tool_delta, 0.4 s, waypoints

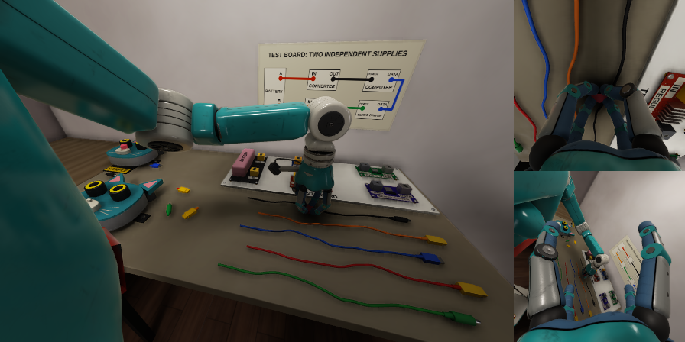R 230 -144 -21, -68 18 71, 74 11 67, 126, tips 0 -73 123, 72 0 123, 0 72 123, -72 0 123. L 124 295 316, 0 100 0, -66 0 75, 11, tips 0 11 122, 10 0 122, 0 -14 123, -15 0 123. Base. Head 46 31. Camera 310, 0 52 85, 100 0 0

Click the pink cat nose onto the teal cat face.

R500500500 L500499495500500501489t500490494i482500489m499520488r521500489 E501500
